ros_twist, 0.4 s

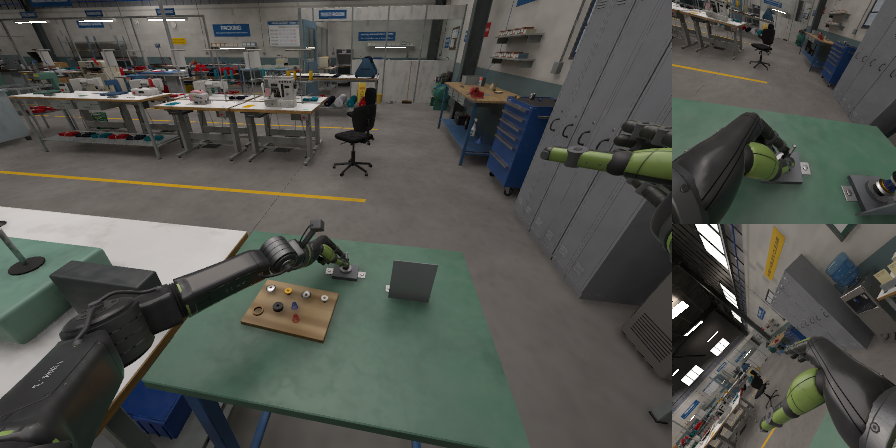R 478 -186 448, 84 55 2, 54 -83 11, 96, tips 15 -12 123, 21 106 124, 4 106 125, -13 107 122, -28 104 102. L 668 139 49, 25 -71 -66, -94 -33 1, 0, tips 15 -37 125, 16 -55 127, 7 -44 74, -10 -40 66, -21 -39 60. Base. Camera 110 22 538, 81 21 -54, 25 -97 0

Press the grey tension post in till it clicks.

right_twist: {linear: {x: 0.000, y: 0.000, z: 0.000}, angular: {x: 0.00, y: 0.00, z: 0.00}}
right_gripper: {position: 0.096}
right_thumb: {thumb_x: 0.000, thumb_y: 0.000, thumb_z: 0.000}
right_index: {index_x: 0.000, index_y: 0.000, index_z: 0.000}
right_middle: {middle_x: 0.000, middle_y: 0.000, middle_z: 0.000}
right_ring: {ring_x: 0.000, ring_y: 0.000, ring_z: 0.000}
right_little: {little_x: 0.000, little_y: 0.000, little_z: 0.000}
left_twist: {linear: {x: -0.002, y: 0.001, z: -0.016}, angular: {x: 0.00, y: 0.00, z: 0.00}}
left_gripper: {position: 0.000}
left_thumb: {thumb_x: 0.003, thumb_y: -0.021, thumb_z: -0.008}
left_index: {index_x: 0.005, index_y: 0.024, index_z: -0.009}
left_middle: {middle_x: 0.000, middle_y: 0.001, middle_z: -0.006}
left_ring: {ring_x: 0.000, ring_y: 0.000, ring_z: -0.006}
left_little: {little_x: 0.001, little_y: 0.000, little_z: -0.007}
cmd_vel: {linear: {x: 0.000, y: 0.000}, angular: {z: 0.000}}
